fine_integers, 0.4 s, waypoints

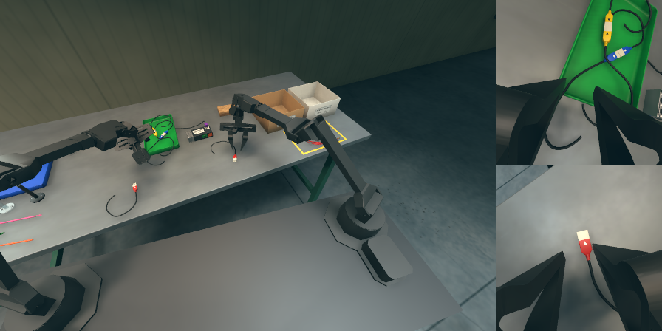R 473 -135 53, -39 18 -90, 24 97 9, 30. L 577 248 87, 58 -2 -81, 23 -95 19, 30. Camera -132 -20 653, 63 -17 -76, -26 -96 0
47312,-13484,5299,-2957,-26953,-1957,2989,57652,24765,8678,28551,4298,9102,2991

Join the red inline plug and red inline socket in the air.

47308,-13477,5297,-2965,-26953,-1960,2989,42622,27679,7657,29752,3033,10565,2991
